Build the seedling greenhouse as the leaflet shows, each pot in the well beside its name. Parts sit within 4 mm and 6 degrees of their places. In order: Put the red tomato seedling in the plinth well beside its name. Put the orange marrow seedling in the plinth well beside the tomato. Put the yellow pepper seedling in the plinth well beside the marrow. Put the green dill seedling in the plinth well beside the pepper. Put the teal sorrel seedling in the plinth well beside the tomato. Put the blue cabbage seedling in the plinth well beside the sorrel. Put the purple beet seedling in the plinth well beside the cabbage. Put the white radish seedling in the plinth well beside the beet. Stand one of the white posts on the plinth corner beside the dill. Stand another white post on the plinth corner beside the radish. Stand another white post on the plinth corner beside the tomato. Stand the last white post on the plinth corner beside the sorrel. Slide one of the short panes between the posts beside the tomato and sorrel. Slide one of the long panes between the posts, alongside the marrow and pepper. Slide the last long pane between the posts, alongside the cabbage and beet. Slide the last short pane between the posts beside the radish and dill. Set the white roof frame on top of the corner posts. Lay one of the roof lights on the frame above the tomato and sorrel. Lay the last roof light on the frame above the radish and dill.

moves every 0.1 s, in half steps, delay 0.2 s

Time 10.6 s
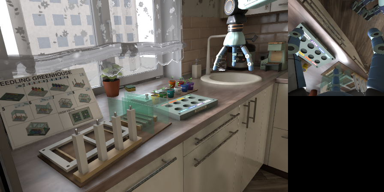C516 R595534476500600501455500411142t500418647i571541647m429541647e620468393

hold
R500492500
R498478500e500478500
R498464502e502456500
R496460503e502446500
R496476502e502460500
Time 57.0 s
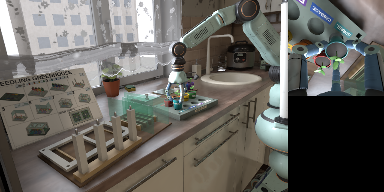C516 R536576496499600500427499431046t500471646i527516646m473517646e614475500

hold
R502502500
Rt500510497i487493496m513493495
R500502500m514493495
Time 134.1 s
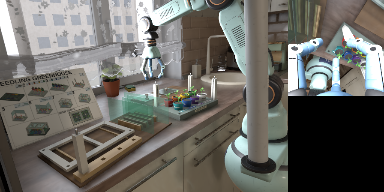C516 R504543500502600499577499564057t500461647i530518646m470517646e572465451

R452504400498496502500
R450504399498494500500
R449504401500494500500
R451504403500496502500
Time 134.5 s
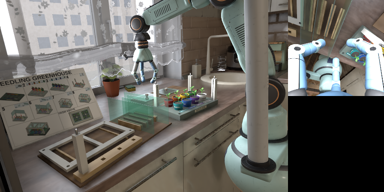C516 R493544478501600499575499566054t500465647i531517646m470518647e570464445

R451504402498496502500
R452504400498496502500
R450504399500494502500
R450504399
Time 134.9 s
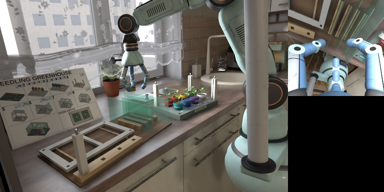C516 R483545456501600500572499569054t500465647i531517647m470518647e565465440

R450504399498496500500
R451504402498494500500
R451504402500494502500
R452504400500496502500
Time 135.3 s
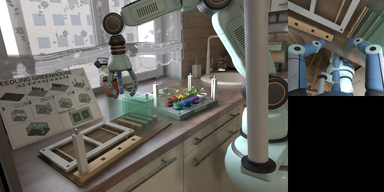C516 R472546434501600500570499572054t500465647i531517647m470518647e556469433

R449504401498496502500
R449506401498494502500
R451506402500494502500
R452508400500496500500
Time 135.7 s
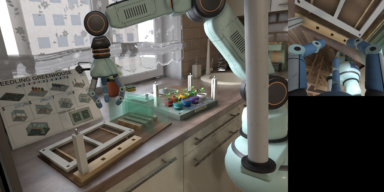C516 R461546412501600500567499574054t500465647i531517647m470518647e546475425

R453510404500496500500
R459510421500496502500
R469508440
R484504468498498502500
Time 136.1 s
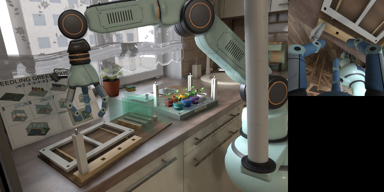C516 R451548391501600501564499577054t500465647i531517647m470518647e534488413

R495502489
hold
hold
hold
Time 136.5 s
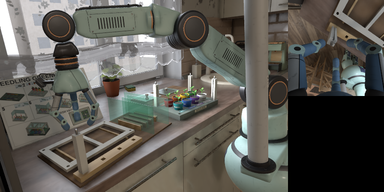C516 R447549382500600500563500578054t500465647i531517647m470518647e529495408

R500500500
R502514500
R504538498
R504552498500502500500
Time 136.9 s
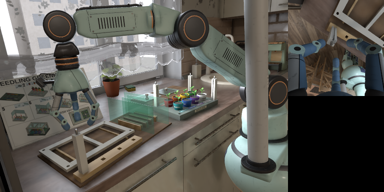C516 R447549382500600500563500578054t500465647i531517647m470518647e529494408

R502550500
R500534500
R500514500
hold
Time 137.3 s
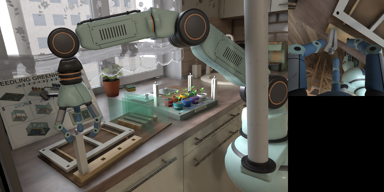C516 R447559382500600500564500577054t500465647i531517647m470518647e530494409

hold
R500500500i491495500m509495500
Ri492496502m508496502
Ri492496502m508496502
Ri492496502m508495502
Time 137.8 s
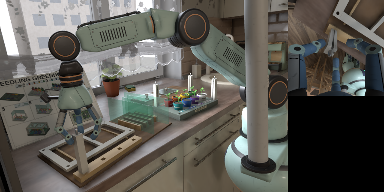C516 R447560382500600500564500577052t500465647i529517647m471517647e530494409

Ri492495501m508495501
Ri490494499m510494499
Ri489493498m512493498
Ri490494497m509495497
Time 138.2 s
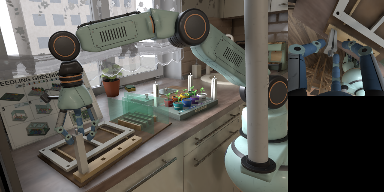C516 R447560382500600500564500577037t500465647i519511649m481511649e530494409

hold
hold
Rm501499500
Rt500508500
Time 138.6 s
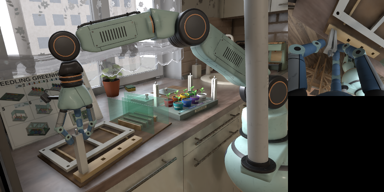C516 R447560382500600500564500577020t500465646i508504647m492505647e530494409

hold
Rt500507500
Rt500509499m502499499
Rt500512498i499498500m502498499
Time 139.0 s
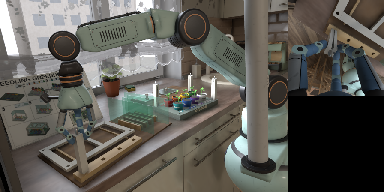C516 R447560382500600500564500577016t500470647i507505647m492505647e530494409

Rt500514497i499497500m503496498
Rt500514496i498494499m503493497
Rt500513495i498491498m503490496
Rt500512494i497488496m503487495
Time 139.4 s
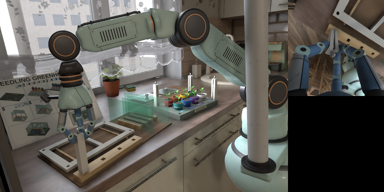C516 R447560382500600500564500577015t500474648i508507648m493507647e530493409

hold
hold
hold
hold
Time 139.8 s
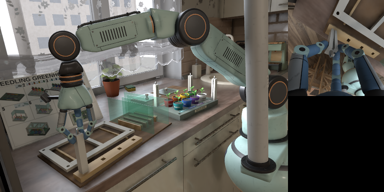C516 R447560382500600500564500577014t500472647i507505647m492505647e530493409

R500486500
R500470500
R503456504
R512448514
R532446536500502498500
